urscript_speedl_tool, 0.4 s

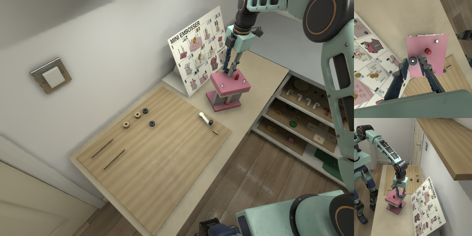R 258 568 657, 0 100 0, 48 0 -88, 33. Base. Camera 743, 4 83 56, 100 -4 0

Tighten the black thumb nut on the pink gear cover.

speedl(in_tool([0.001, 0.000, -0.001, 0.01, 0.00, -2.10]), a=5)
rq_move(194)
set_base([0.000, 0.000, 0.000])
